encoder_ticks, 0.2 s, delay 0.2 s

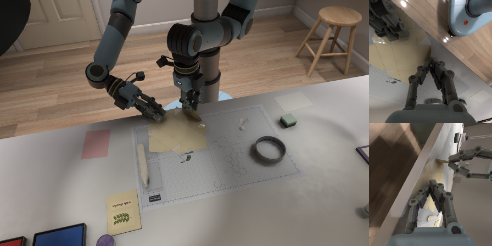R joints 41 -15 25 55 -74 -20, 499 124 14, -13 89 -44, -6 44 90, 0. L joints 17 -7 95 -8 -114 81, 440 199 43, -6 1 -100, -99 15 7, 0. Torso joints 449. Camera 918 511 580, -56 -39 -73, -54 84 -4
2519,1881,2332,2676,1201,1824,0,2241,1963,3134,1952,751,2965,0,449

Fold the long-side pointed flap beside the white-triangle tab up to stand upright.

2530,1883,2305,2683,1208,1812,0,2240,1962,3130,1950,758,2968,0,449
